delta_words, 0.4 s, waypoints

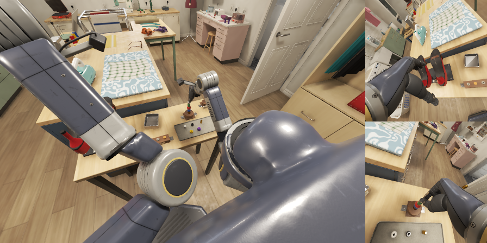R 42 472 561, -18 98 2, -2 -3 100, 0, tips 15 47 122, 16 54 126, 7 44 65, -10 42 58, -22 41 52. L -284 254 290, 0 100 0, 63 0 -77, 96, tips 15 12 123, 21 -106 124, 4 -106 125, -13 -107 122, -28 -104 102. Camera 599, 0 76 65, 100 0 0

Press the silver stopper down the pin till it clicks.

R right 6 up 4 away 2 tipnear 2 open 11t499481502i498511499m500499509r500498506l500499505 L left 1 down 2 away 6 tipaway 0
